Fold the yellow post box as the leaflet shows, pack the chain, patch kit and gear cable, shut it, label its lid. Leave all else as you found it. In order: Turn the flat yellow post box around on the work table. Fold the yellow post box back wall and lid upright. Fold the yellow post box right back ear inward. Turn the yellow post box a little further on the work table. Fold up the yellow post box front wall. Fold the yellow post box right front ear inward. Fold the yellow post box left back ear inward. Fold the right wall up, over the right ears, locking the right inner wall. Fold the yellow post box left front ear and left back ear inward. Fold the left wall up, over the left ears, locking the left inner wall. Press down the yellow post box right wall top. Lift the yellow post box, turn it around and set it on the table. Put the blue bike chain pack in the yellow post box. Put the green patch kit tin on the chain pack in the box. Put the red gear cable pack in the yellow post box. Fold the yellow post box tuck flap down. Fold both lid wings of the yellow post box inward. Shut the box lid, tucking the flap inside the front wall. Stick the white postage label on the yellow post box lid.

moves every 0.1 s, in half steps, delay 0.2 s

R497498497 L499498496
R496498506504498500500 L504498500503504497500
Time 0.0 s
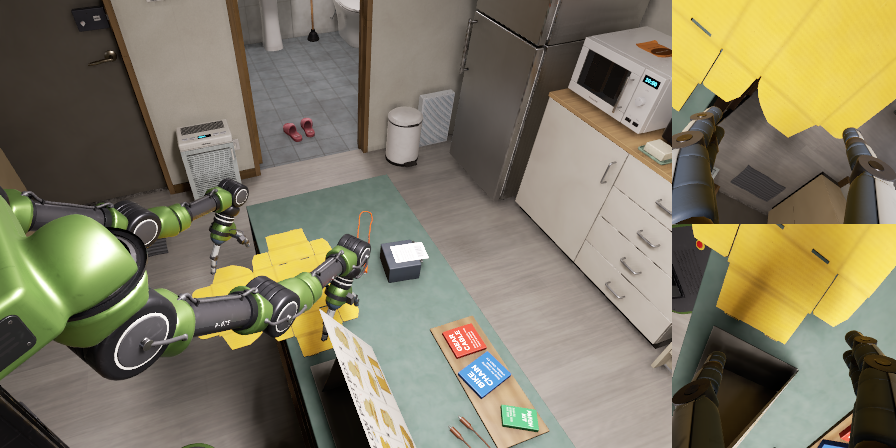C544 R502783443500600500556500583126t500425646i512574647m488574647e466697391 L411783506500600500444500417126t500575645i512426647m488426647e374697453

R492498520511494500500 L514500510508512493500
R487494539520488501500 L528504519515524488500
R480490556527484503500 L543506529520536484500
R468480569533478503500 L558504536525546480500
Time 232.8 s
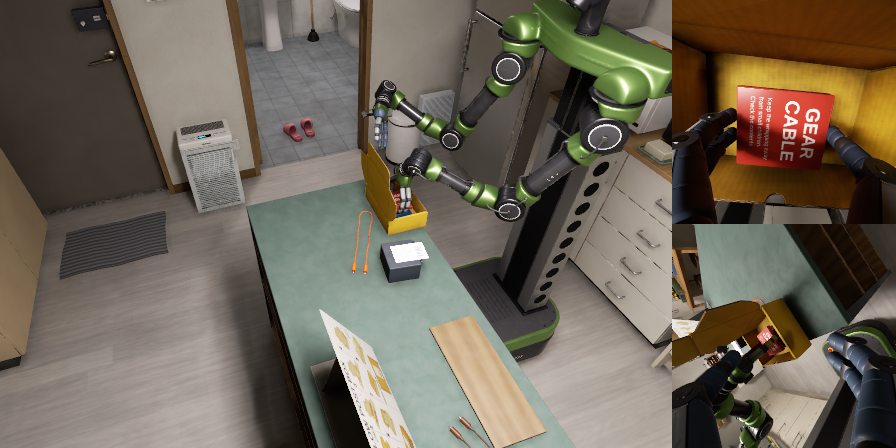C544 R543767647494572430527568568095t500443646i512556647m488556647e622767656 L557797589486599495467500594095t500554645i512443647m488443647e650764547

hold
L502500499500500500500t500495501i500505501m500505501
Lt500499500i500499500m500499500
Lt500501500i500498500m500498500
Lt500502500i500497500m500497500
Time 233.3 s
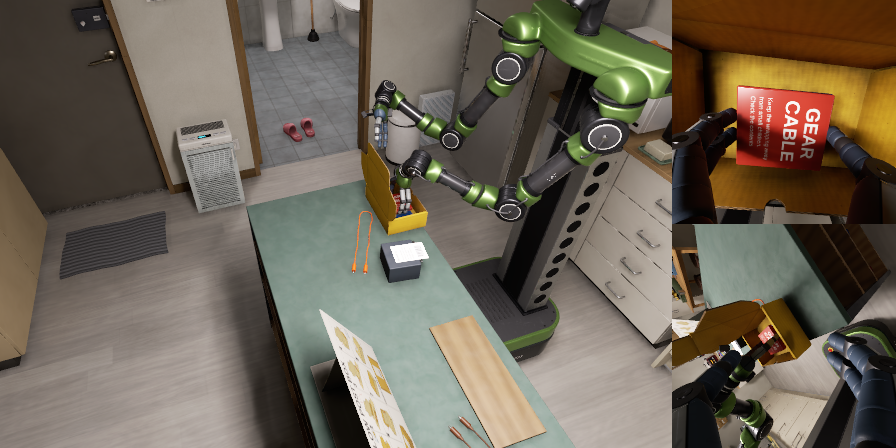C544 R543767647494572430527568568095t500443646i512556647m488556647e622767656 L557797589486599495467500594098t500556645i512441647m488441646e650764547

Lt500504500i500497500m500497500
Lt500510500i500493500m500493500
Li500495500m500496500
Lt500505500i500498500
hold
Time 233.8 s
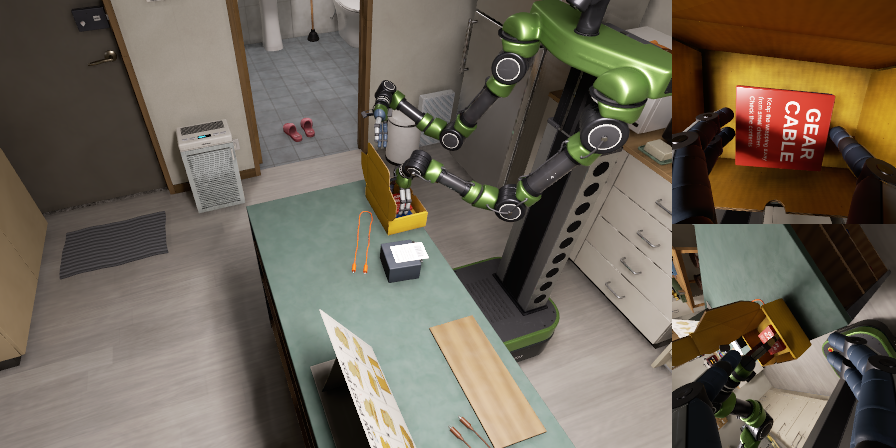C544 R543767647494572430527568568095t500443646i512556647m488556647e622767656 L557797589486599495467500594113t500565645i512435647m488435647e650764547

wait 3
L504486499
L504466499
L504434499
L503408497
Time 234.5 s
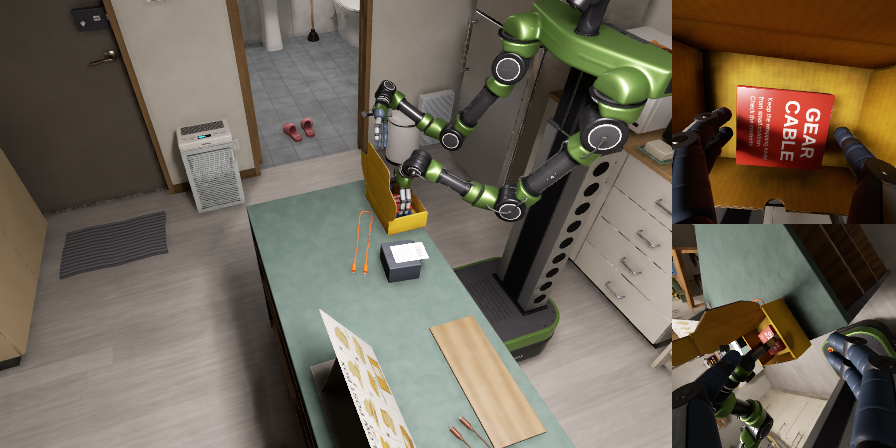C544 R543767647494572430527568568095t500443646i512556647m488556647e622767656 L557795589485599495467500594113t500565645i512436647m488436647e650764547

L510386488507494502500
L520374473519486506500
L537374455535478508500
L549376437547470511500
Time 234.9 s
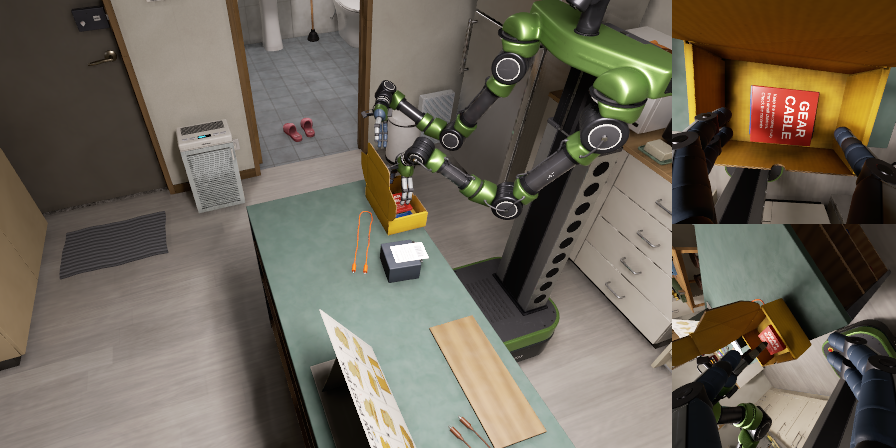C544 R543767647494572430527568568095t500443646i512556647m488556647e622767656 L558778587484599499464496593113t500565645i512436647m488436647e647763547

R503490486 L552382421554466512500
R503476467 L543386409556464513500
R503456439 L519400395554466512500
R504438411 L491416382547470511500
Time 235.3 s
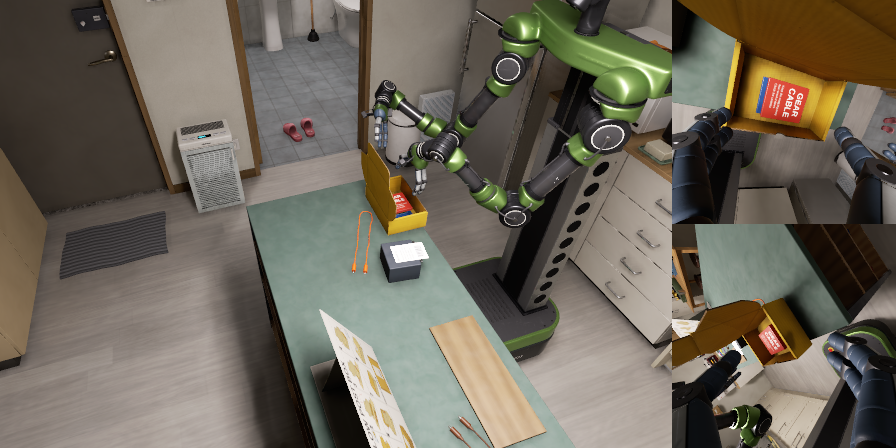C544 R543765644494572430527568568095t500443646i512556647m488556647e622767656 L566755574473593527448463577113t500565645i512436647m488436647e653767538

R504422390 L462434373538476510500
R506414376 L442448370531480508500
R505408370 L430456368525482506500
R505408368 L428458369524484506500
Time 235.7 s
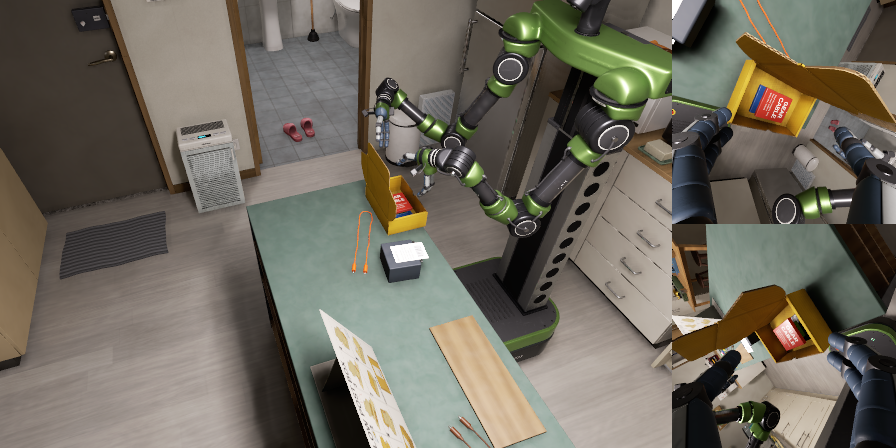C544 R543752626494572431527568568095t500443646i512556647m488556647e621767651 L559743553464583542440444558113t500565645i512436647m488436647e653767528

R505406368 L430460372524484506500
R507406368 L434462377522484507500
R507408369 L441466392519486506500
R507410374 L452472411515490505500
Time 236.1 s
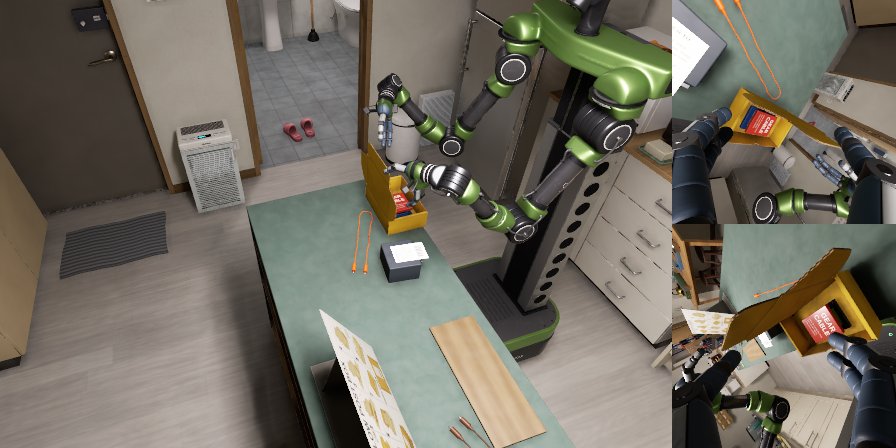C544 R544738606494572431527568568095t500443646i512556647m488556647e616766644 L548737534458576549438436546113t500565645i512436647m488436647e645762518

R506420389 L470480441510492503500
R505434411 L484490469
R503456439
R503474469
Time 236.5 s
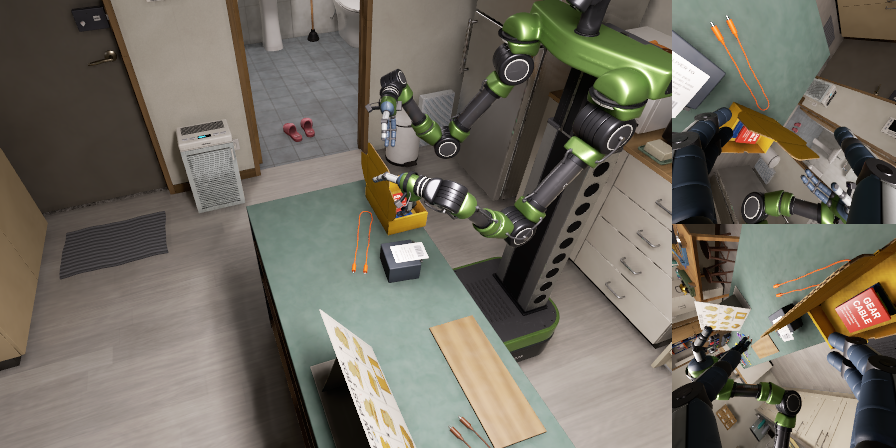C544 R544723584494572431527568568095t500443646i512556647m488556647e608762637 L541734521454572552437432538113t500565645i512436647m488436647e641758512

hold
hold
hold
hold
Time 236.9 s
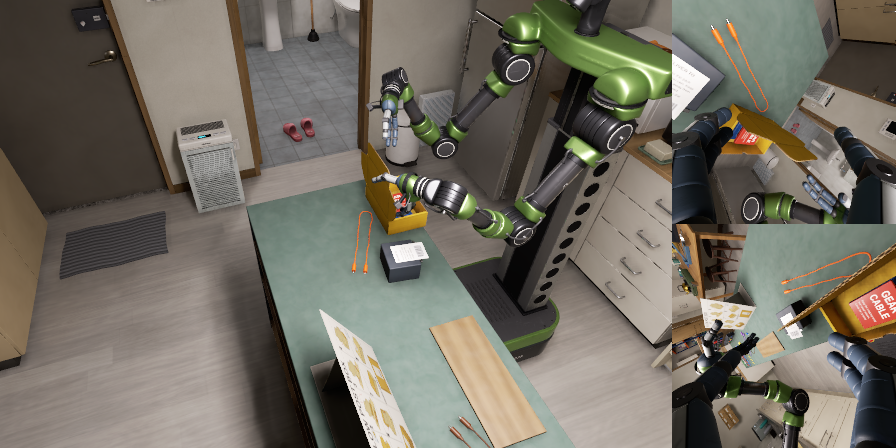C544 R544721582494572430527568568095t500443646i512556647m488556647e606761635 L541733521454572552437432538113t500565645i512436647m488436647e641758512

B499499500
B495493500
B488481501
B480467501
B473457501
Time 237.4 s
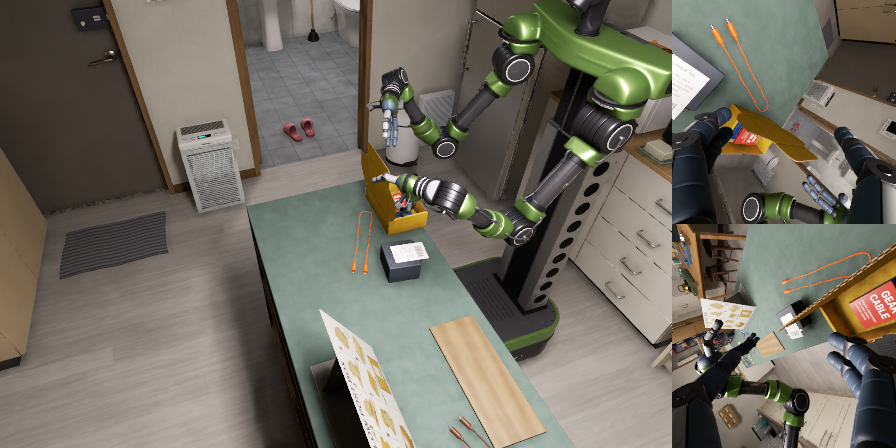C544 R545721583494572431527568568095t500443646i512556647m488556647e607761639 L541734522454572552437432537113t500565645i512436647m488436647e642758516

B469453501
B469453501
B473458501
B480468501
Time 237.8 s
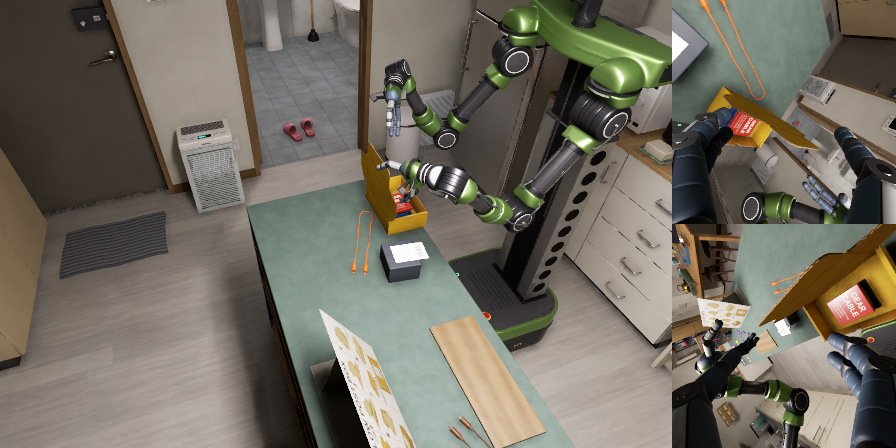C544 R550721605494571430527568568095t500443646i512556647m488556647e612761660 L547733545453572551437432538113t500565645i512436647m488436647e648758538

B488482501
hold
hold
hold
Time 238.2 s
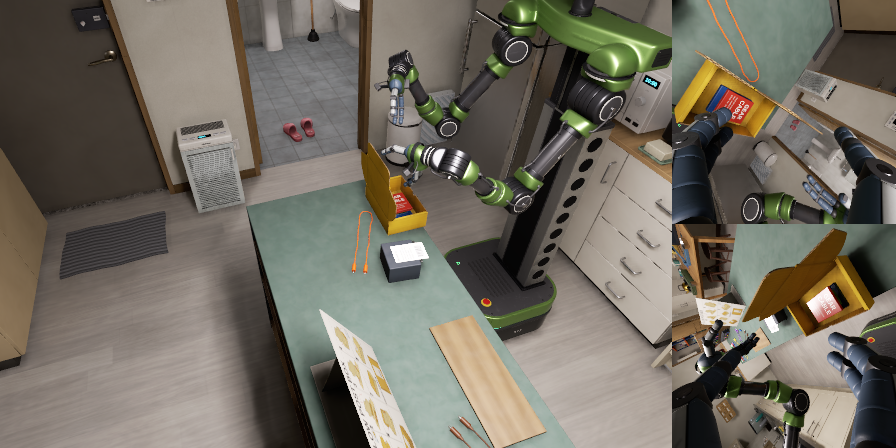C544 R553721619495571430527569568095t500443646i512556647m488556647e615761671 L550733558453572551437432537113t500565645i512436647m488436647e651758548

hold
hold
hold
L503498503
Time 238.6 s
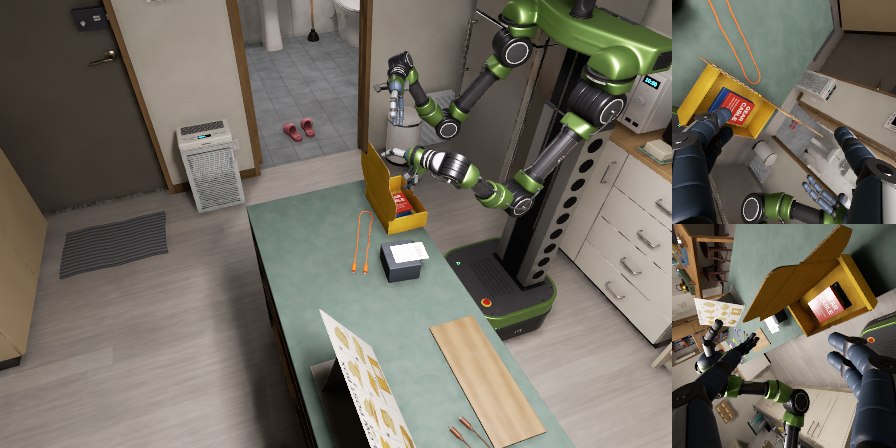C544 R553721616495572431527568568095t500443646i512556647m488556647e615761670 L550734556453572552437432537113t500565645i512436647m488436647e651758547

R501500497
hold
hold
hold
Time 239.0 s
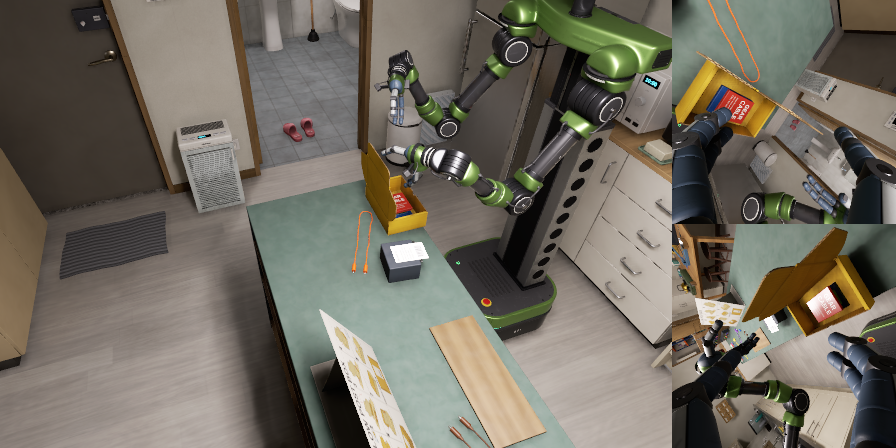C544 R553721617495572430527568568095t500443646i512556647m488556647e615761671 L550734557453572551437432537113t500565645i512436647m488436647e651758548

hold
R488506496
R472516489
R451528482
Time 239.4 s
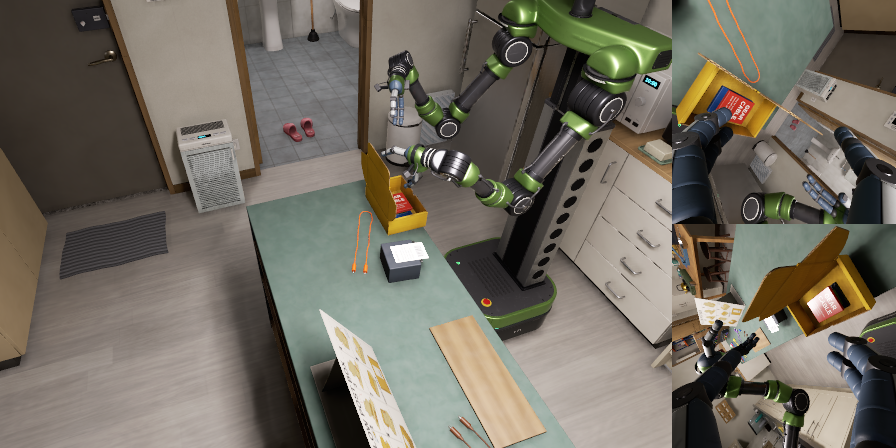C544 R553721617495572430527568568095t500443646i512556647m488556647e615761670 L550733557453572551437432537113t500565645i512436647m488436647e651758548

R438536476
R429542475
R428542473
R436536477
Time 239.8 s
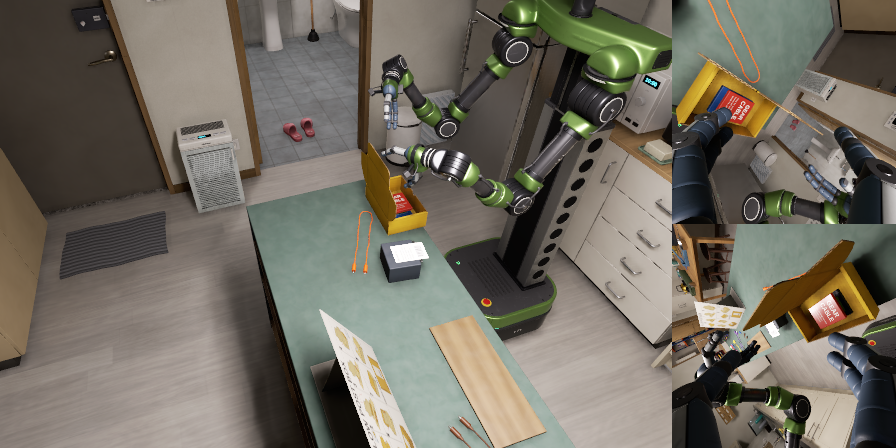C544 R545726614495572430527568568095t500443646i512556647m488556647e612759669 L550734557453572551437432537113t500565645i512436647m488436647e651758548

R451528482
R471518490
hold
hold
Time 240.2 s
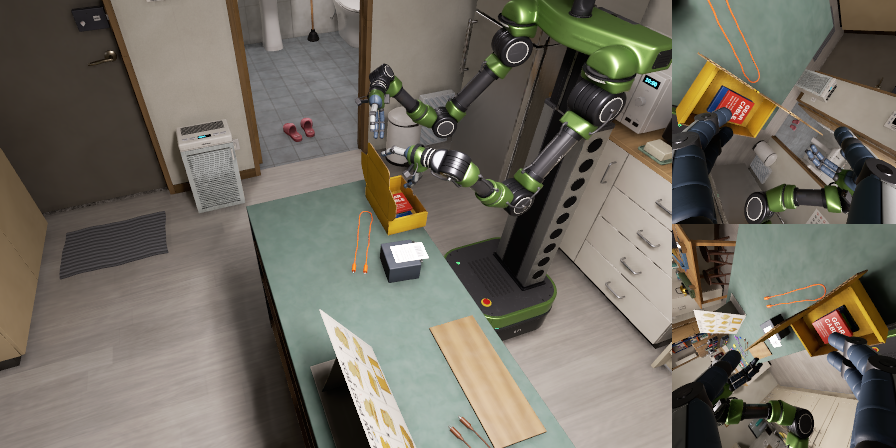C544 R533733610495572430527568568095t500443646i512556647m488556647e609757667 L550734557453572551437432537113t500565645i512436647m488436647e651758548

hold
R503514486 L494514513t500496500i500504500m500504500
R503532469 L486532526t500495500m500505500
R505550451 L477550541t500495500i500504500m500505500
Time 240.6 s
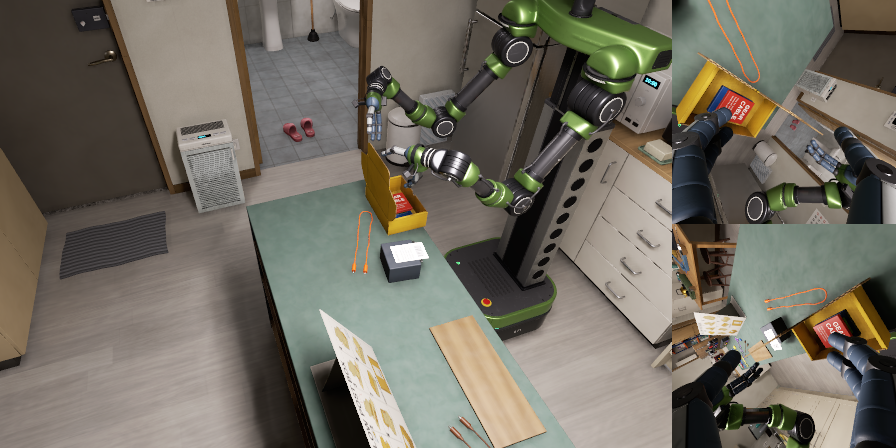C544 R533734609495572430527568568095t500443646i512556647m488556647e610757667 L550734557453572551437432537111t500565645i512437647m488436647e651758548

R507558444 L474558546501500502500t500495500i500504500m500505500
R507562444499498503500 L473560548500502504500t500499500i500501500m500501500
R507558449496494506500 L476558545499504509500t500492501i500506501m500506501
R508540465490488514500 L486540531498512518500t500499500i500503500m500502500
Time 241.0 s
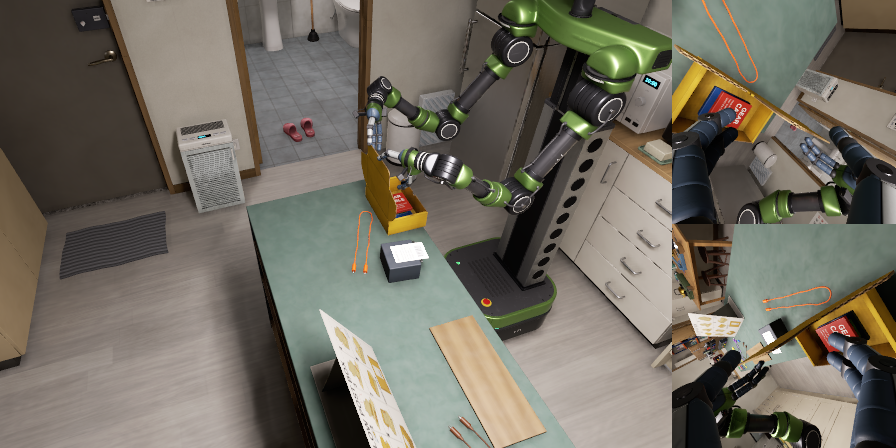C544 R533743600495572430526568568095t500443646i512556647m488556647e614760664 L546743564453572552437432537100t500559645i512441647m488442647e653761552

R509522484485480523500 L498522518497520527500t500494501i500504501m500505501
R510510498483476530500 L508510505495526534500t500502500i500500499m500499500
R513508506484474532500 L514508503494528536500
R518512508485474535500 L518512504490526536500t500503499
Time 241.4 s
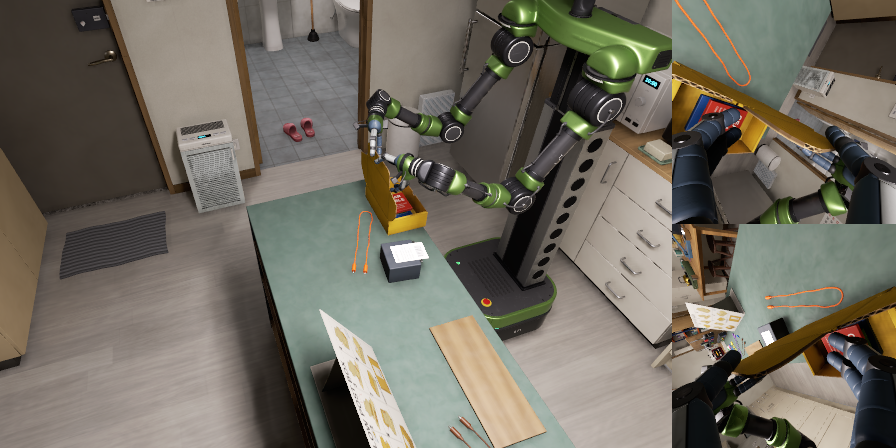C544 R534749596494566425512575565095t500443646i512556647m488556647e617762664 L544749568449566555451425544093t500555646i512445647m488446647e655762554

R521518509488474536500 L523516504488524536500t500502499i500499500
R521524509489476538500 L524524506484522538500
R520530508492480541500t500501500 L522530507482518539500
R520538508492488543500t500502500 L519538506478514538500t500498500
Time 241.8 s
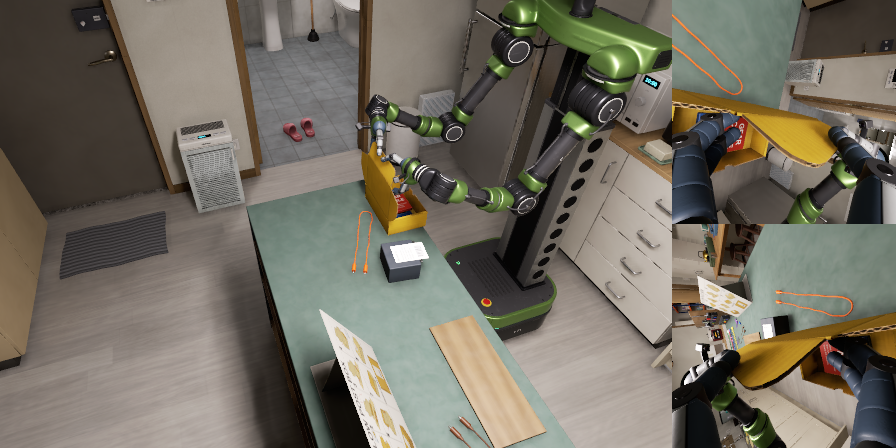C544 R537751597493558419486580559097t500441645i512555647m488556647e619763665 L547751569444558559475420555098t500560645i512445646m488444647e659764554

R519546506495494544500 L519546506475506537500
R515554507501502542500t500503501 L516554503473498531500t500496501
R512560508509508535500t500504501 L515560501472492523500i500498500
R507558508517514524500t500505501i500502500 L509556497474486510500t500495502i500498500
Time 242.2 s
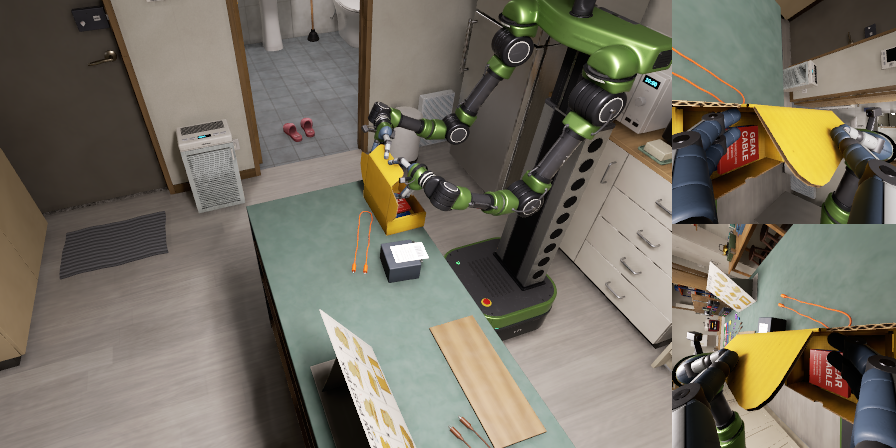C544 R540759599480552417462574556098t500440645i512555647m488556647e626767667 L550759570433553553495426567099t500561645i512445647m488444647e665767556

R502548506521516511500t500506501 L507548495475484496500t500494502
R500530504518514504500t500506501 L502530495485486493500t500494501
Rt500506501i500499500 L500516496492492495500t500494501
Rt500506501i500499500
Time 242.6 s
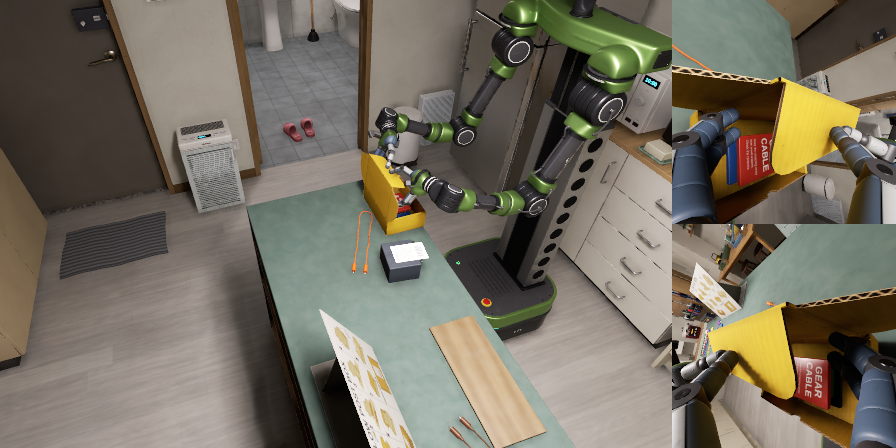C544 R540766600470558425462565566097t500442645i512556647m488556647e632769667 L551766569429558541490435575098t500559646i512444647m488444647e671770559

Lt500494501
hold
Rt500504500 Lt500496500
Rt500503500
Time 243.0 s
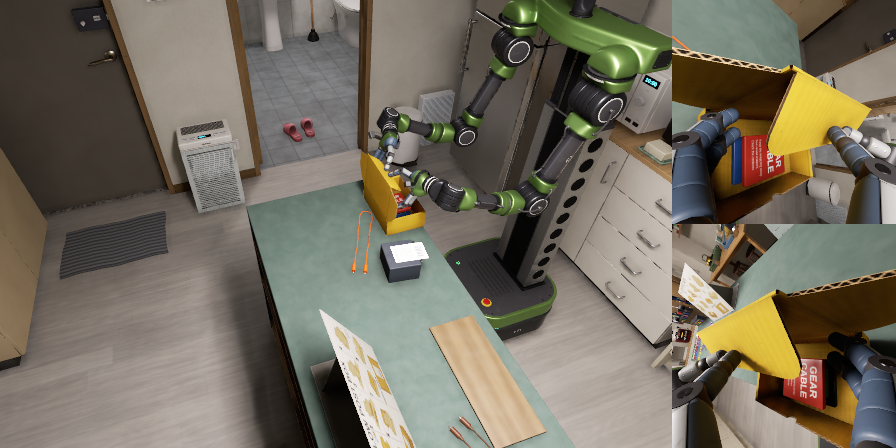C544 R540767600469559425462564567094t500444646i512556647m488556647e633769667 L551767569429558540489435576096t500556646i512444647m488444647e671770559

R498498511506500504500 L505496492493498498500
R490492529514502510500 L511492472482496496500
R481486547523504517500t500501500 L516486458470494498500t500498500
R478480557527506526500 L520482446463492503500t500499500
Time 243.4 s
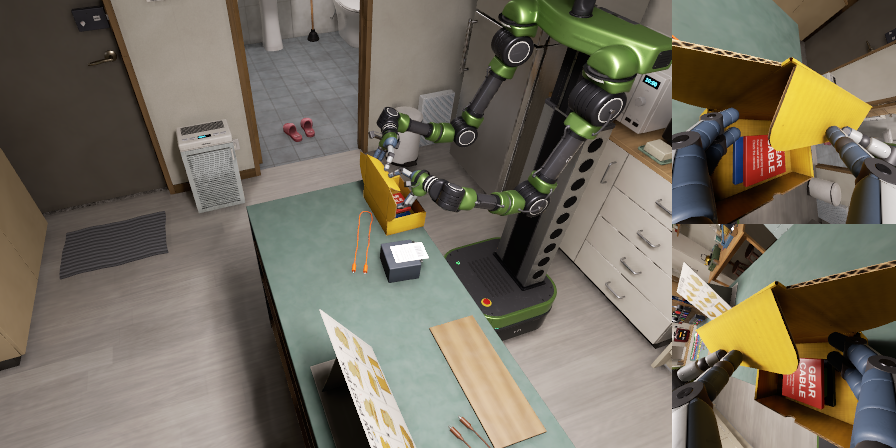C544 R540767602468561427461562569093t500445646i512556647m488556647e632769668 L552767567429560537488438578095t500555646i512444647m488444647e671770559

R481480558527506533500t500501500 L521480447459492509500
R483480553523508539500t500500501 L520480450459492515500
R485482546517506541500t500499500 L518482457461494521500t500499500
R486484537511500543500 L513484461465500526500t500501500
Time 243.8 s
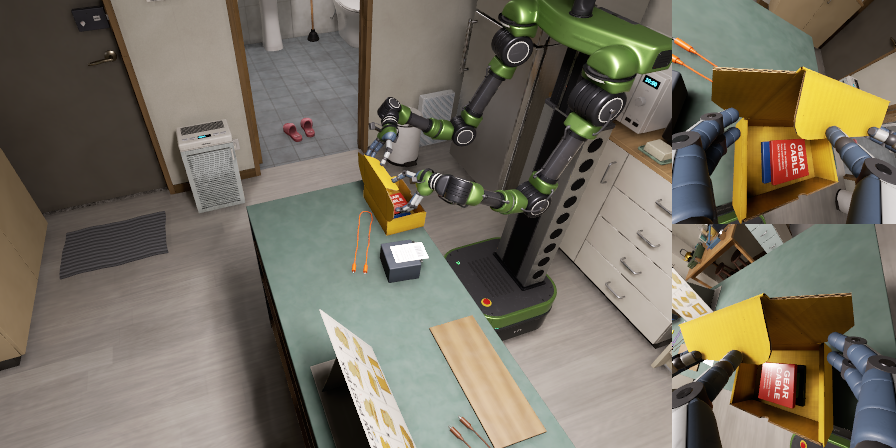C544 R536764611454564438455543578094t500444646i512556647m488556647e632769669 L555764558426564519486457589095t500555645i512443647m488444647e673770558

R484488527504490539500 L505488468474510529500
R482492515495478532500 L495492476485522529500
R481496505488468526500 L487496483493530528500
R480498499484464525500 L484498487498536529500
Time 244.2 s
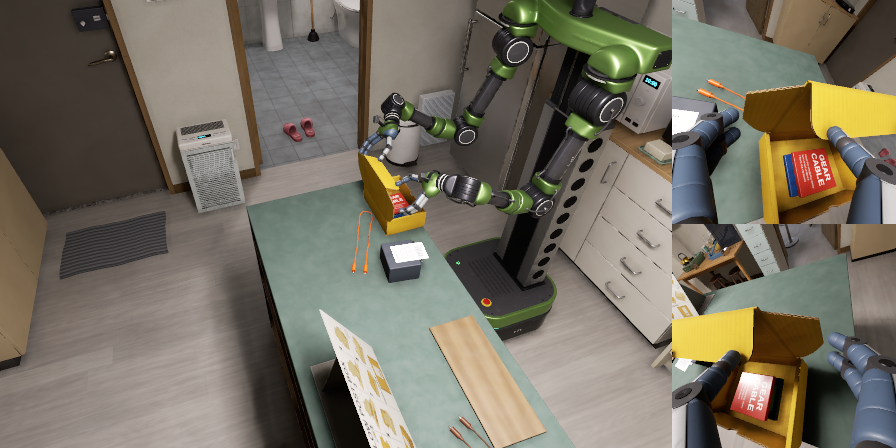C544 R532761617444552436441528575096t500442645i512556647m488556647e634770671 L555761552416552514499472596097t500557645i512443647m488444647e676771558

R480498499483462523500 L483500489498538529500
R480498499483464523500t500502500 L485498488498538529500
R483498495485464518500 L485498493501536525500
R487500488488466513500 L483500500502534516500
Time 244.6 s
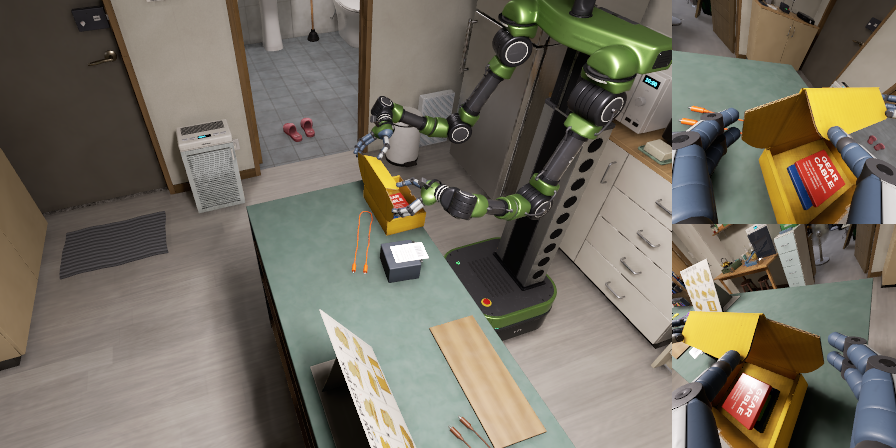C544 R529761616454538420422526557096t500443645i512556647m488556647e626767672 L552761550413538533525475594097t500558645i512443647m488444647e671769554

R496502478495472498500 L483502513507528502500
R505504468503482480500t500502501 L484504527510516481500
R515504467514496467500 L492504535511504466500
R521502475518510463500 L501502532509490460500
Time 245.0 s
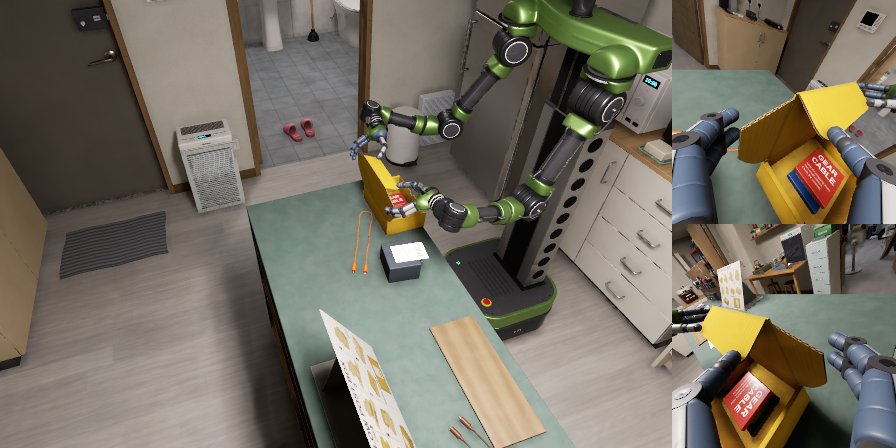C544 R528761613466535413415528544095t500444645i512556647m488556647e617762672 L549761552419535546538472588097t500557645i512443647m488444647e663765549

R524502485522520466500 L509500524504480460500
R525500493522526468500t500501500 L514500520503474461500m500502500
R523500494521530471500t500501500 L516500520503472463500m500503500
R524502491519532470500t500501500m500497500 L515502522505468466500m500504500
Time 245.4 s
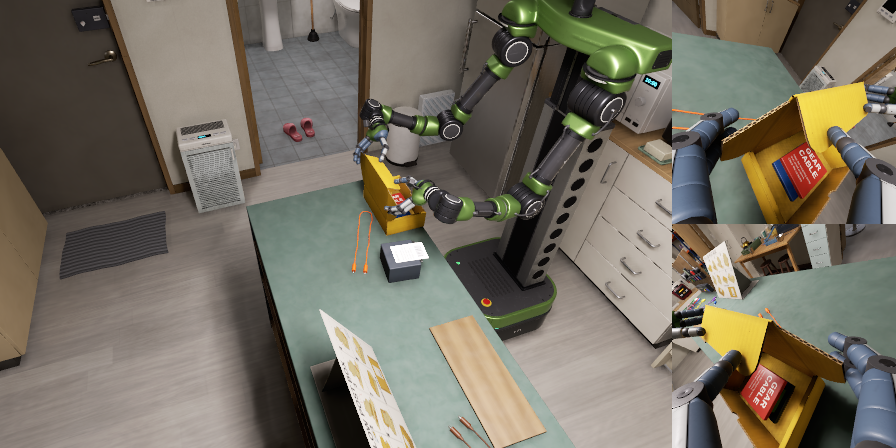C544 R531762610468552421426539555096t500444646i512556647m488558646e619763670 L550762556425552542523461589098t500557645i512443647m488441646e663766551

R529504485513534472500t500501500 L513502529508466469500m500505501
R535504479507536472500t500501500 L513504540512464474500m500505501
R538506471502532476500t500499500m500496501 L514504548514468480500t500500501
R539506462498524482500m500495501 L509508554515476488500m500506501
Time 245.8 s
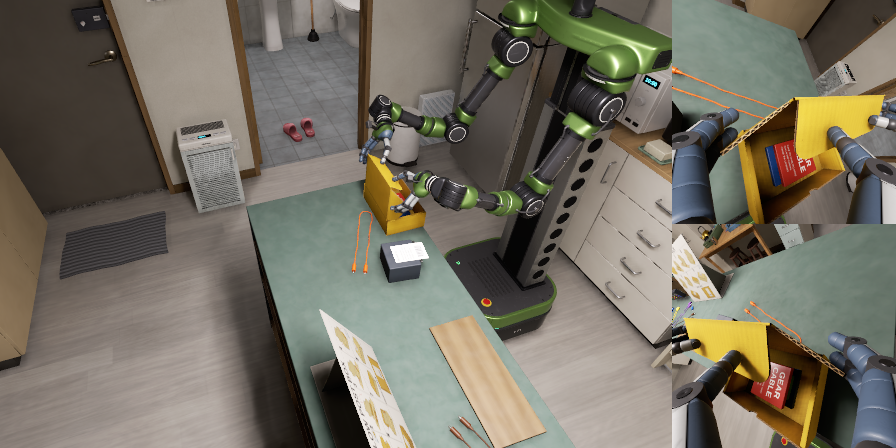C544 R535763608464564432446544571096t500444646i512556647m488558646e626767668 L552763560430564530498456590098t500557645i512443647m488441646e667768556

R543512467494510489500 L514512550511490496500m500507501
R546520481494496500500m500493501 L523522540503504503500m500505501
R545526496495484510500m500492502 L534526530497514510500t500495500i500504500m500506501
R546530509497478516500 L542530523492520512500t500494500
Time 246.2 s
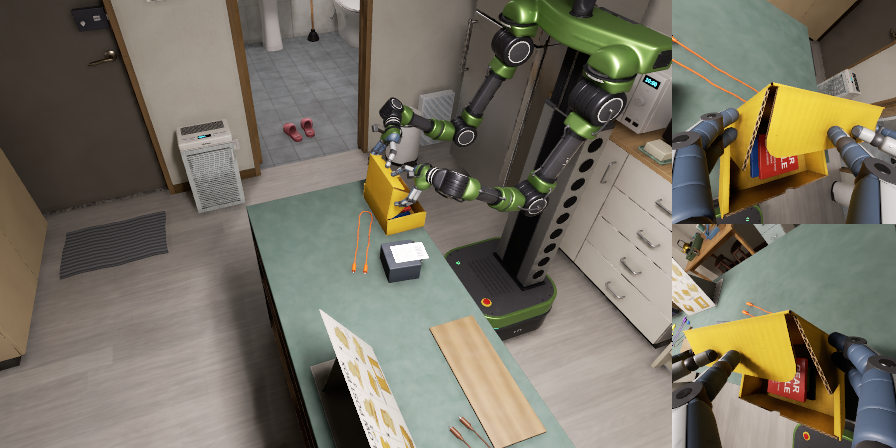C544 R542764603463566434456549575097t500443646i512556647m488558646e633770667 L555764568430566528488450586098t500558646i512443647m488442646e672770560

R538526511499480513500t500501500m500493501 L538526516492518512500
Rm500494501 Li500504501
R511506502
hold
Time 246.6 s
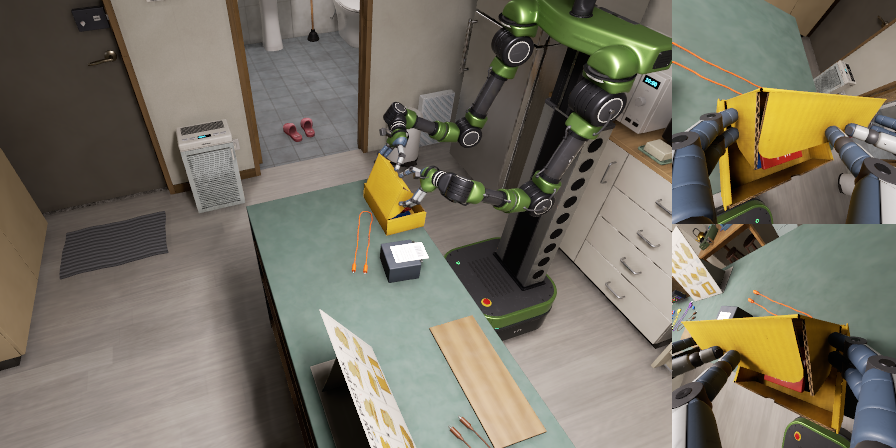C544 R549769605466563430444546569096t500443646i512556647m488556647e638771669 L560768571429563532500454589094t500555646i512443646m488443646e677772561

Lt500499500i500504500m500503500
Lt500500501i500503500
Ri500501500 L503502503503502501500t500501500i500502500m500502500
R504502500500496504500m500496500 L508502499510508503500t500501500m500501501
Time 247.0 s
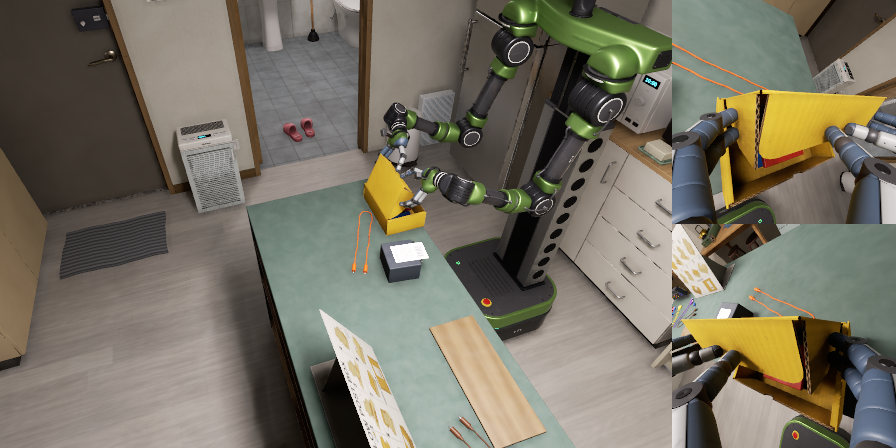C544 R549769605466563430444546569095t500443646i512556647m488555647e638771669 L561768571429562533501454589095t500555646i512443646m488443646e678772561

R509506501500494506500 L513502495520514508500i500502501
R512510504503492508500 L516500490529520510500t500501500
R512514504503492508500t500501500i500499500 L519500487536520512500i500501500m500502500
R512514504503492508500 L515498484540514509500i500502500
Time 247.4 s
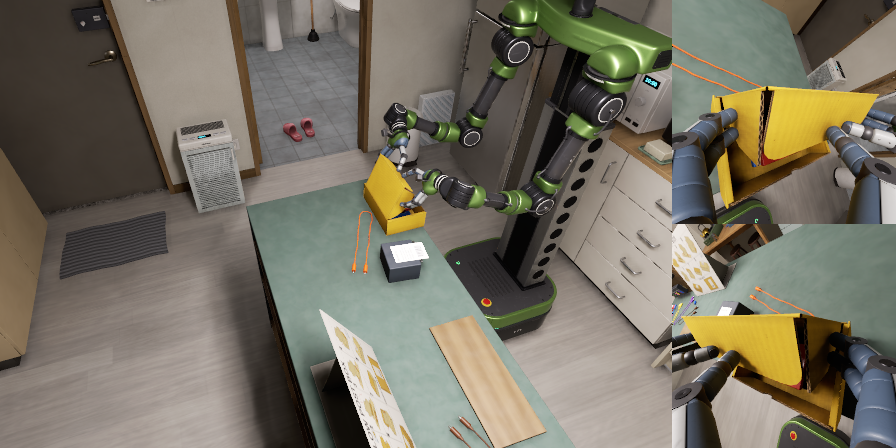C544 R550769605466562429441545567096t500442645i512557647m488555647e639771669 L562768571430557543508447584097t500556646i512443647m488442647e678772560

R512514504503492508500m500497500 L513500484543504506500
R512514504503492508500 L507498485543492501500m500503500
R512516504503492508500t500502501 L504500488543484495500
R514518503505492509500m500499501 L500502489534476488500
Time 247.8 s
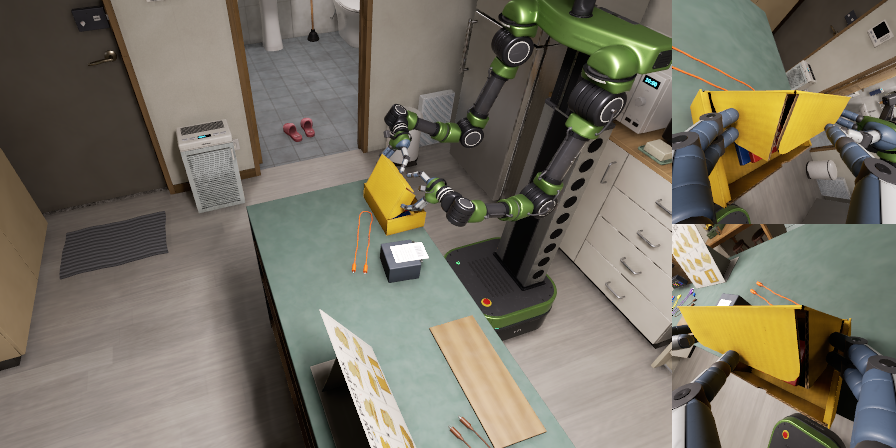C544 R552772606467562429435540565096t500442645i512556647m488554647e640772669 L564768568429540558513427567097t500557646i512444646m488443646e679772559

R515520505506492511500t500503501 L498506494523472481500
R512520504506494511500m500500501 L495512504502474478500m500503501
R510516505505494509500t500501500m500502500 L494514513484478478500m500500501
R510512503t500499499m500502499 L494516517469486479500t500499500m500499500
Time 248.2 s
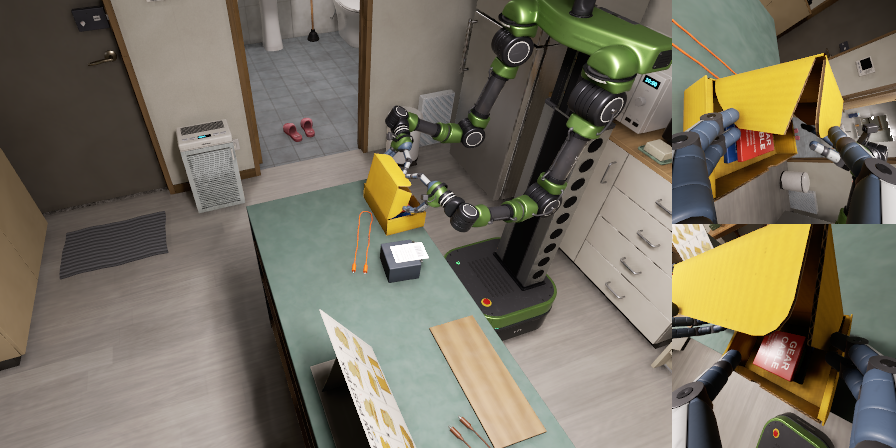C544 R554775607466562429431535564094t500444646i512557646m488553647e642772669 L564769567426541553497419558097t500558646i512444646m488445646e684773561

R508510504504496505500m500502499 L494516519461492482500
R507512508506498511500i500497500 L497516514457498488500
R509512512512500515500 L501514508456506495500t500498500
R510514516516500520500i500497500 L506514500456514501500
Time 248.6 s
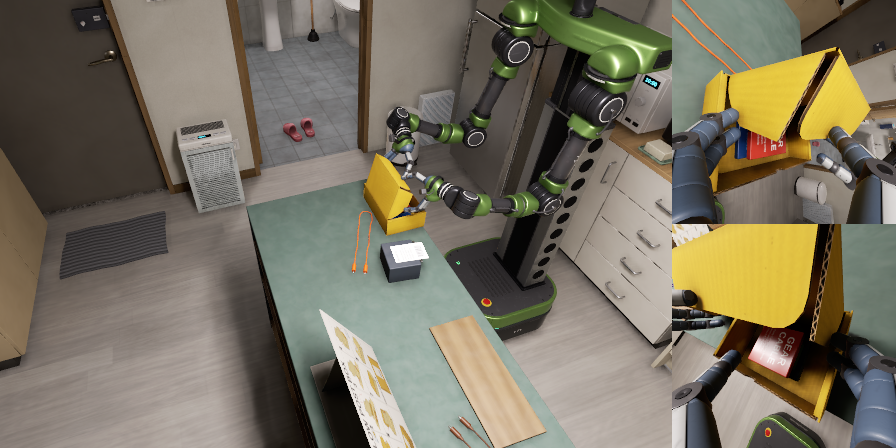C544 R555778608465563431428529563096t500443645i512557646m488556647e643773670 L563772570428559537485436575098t500559645i512444646m488444647e685774563

R511514517519500523500i500497500 L509512495458518507500t500497500
R510520516519498529500 L512514493459522511500i500500501
R510524511521494533500 L513516495462524512500t500499500
R511526507522492537500i500501500 L516518496462522512500i500501501
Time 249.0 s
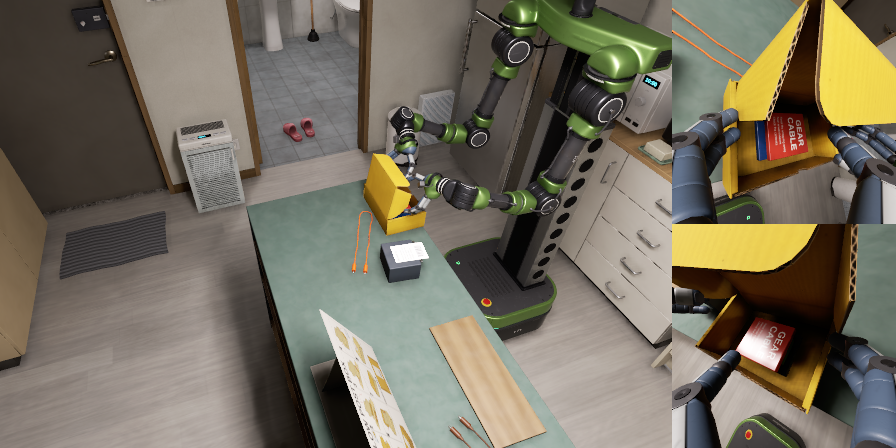C544 R556780610457564437425514565095t500443645i512555646m488556647e648774670 L564775569429564529494454588096t500557645i512443646m488444647e683773563

R512526504522492537500 L514520497460520513500t500501500
R514516508517494530500 L511520500457516511500i500503500
R518504515512496521500 L509520501457514511500
R522490524 L508518504457510511500
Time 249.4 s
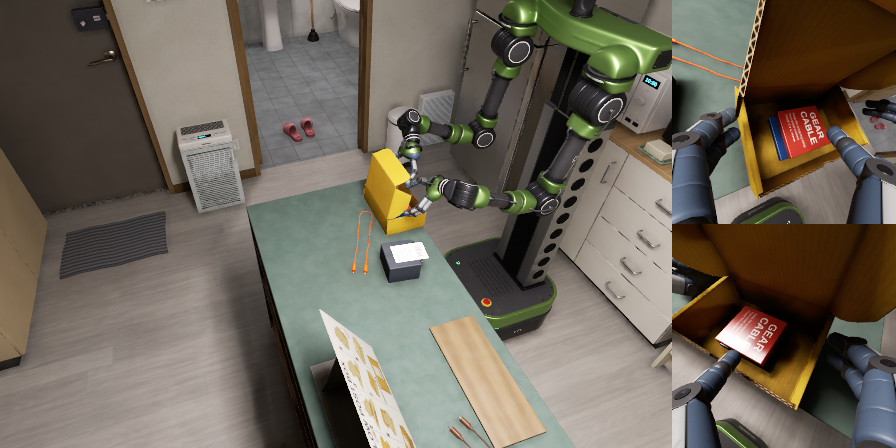C544 R558785611446562442422490562095t500443645i512555646m488556647e655774671 L566778568427565522508476597097t500557645i512443647m488444647e683773563

R523480532 L506516504460508513500
R520474537 L507514506462506514500i500502500
R518470538 L504514505466504512500
R515470539 L504514505468502512500
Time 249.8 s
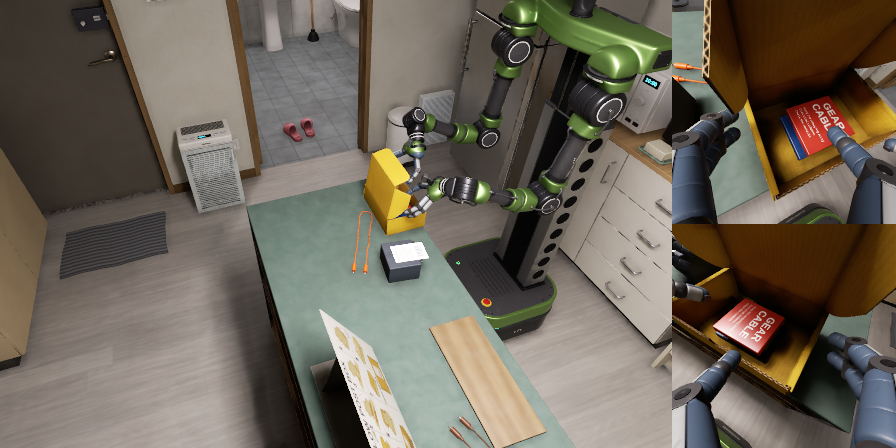C544 R561782616444561444422485561095t500443645i512555646m488556646e659775672 L567782568424564510514501599097t500557645i512443647m488444647e686774565

R509468541 L504514505472502510500
R504470541 L504514505473500512500i500502500
R504470539 L501512504476500511500
R503478526 L501508504484500508500
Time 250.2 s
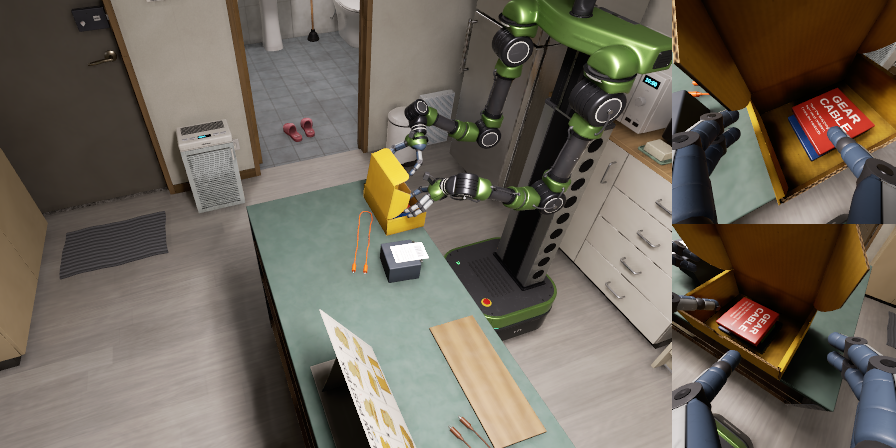C544 R563777623444561444422485561095t500443645i512555646m488556646e659775672 L567784569419559500515519597096t500557645i512444647m488444647e690774566

hold
hold
hold
R498490501495502493500 L511482494509498497500
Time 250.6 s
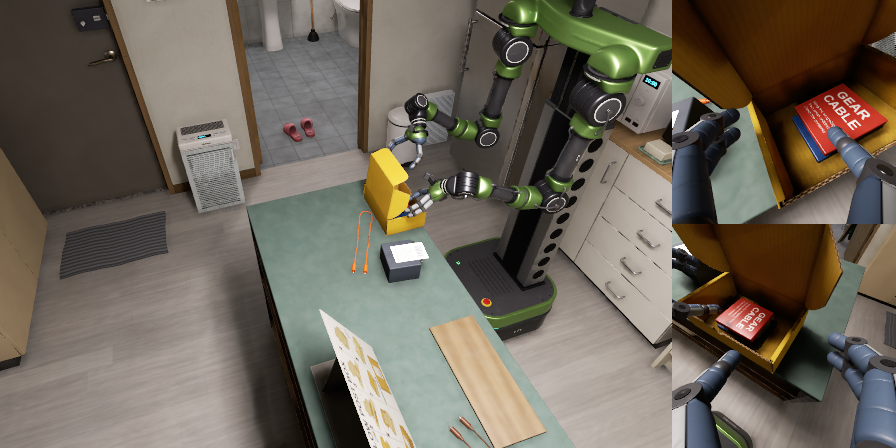C544 R563774626444561444422485561095t500443645i512555646m488556647e658775672 L567785569417556496514527595096t500557645i512444647m488444647e692775567

R496482500489504487500 L521464488520496491500
R491474499484506478500 L531446480531492484500i500499500
R489470498481506473500 L536438476538492482500i500499500
R487466499479508472500 L537436474542490480500
R487464499479508472500 L537434474544490480500
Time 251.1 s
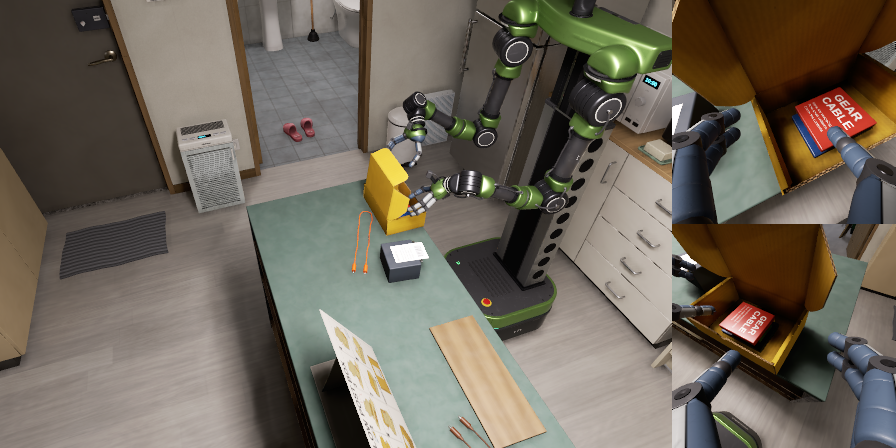C544 R561771626449562440423498564095t500443645i512555646m488556647e654774673 L571778567422562502512511599096t500557645i512445647m488444647e690774566

R487464499479508472500 L533434473542490480500
R483460500479506472500 L526432471542490480500
R474456499479508472500 L510434471542490480500
R465450498479508472500 L493432469542490480500
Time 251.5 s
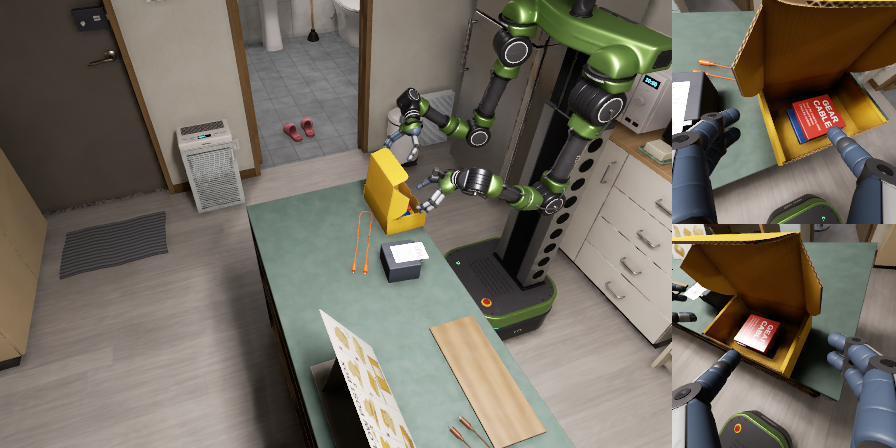C544 R559765626457562435428520566095t500443645i512555646m488556647e647773673 L577767562429569515505484599096t500557645i512444647m488444647e686774563

R456444497479508472500 L475434467542490480500
R451442495479508472500 L460434468542492480500
R445448484481508473500 L445444473540492481500
R442460470482506475500 L432454484537492484500
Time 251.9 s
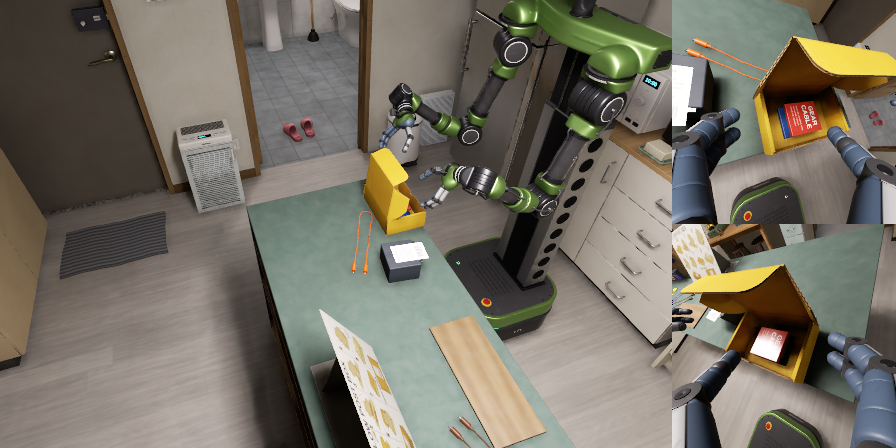C544 R552756625465561429436540566095t500443645i512555646m488556647e636771674 L574756557436572529497460592096t500557645i512444647m488444647e675771556

R444480452487506481500 L425476498529492487500
R451496441489504487500 L423492511522494490500
R468508442495506491500 L433506520519490487500
R484514446497508492500 L449510523521484482500
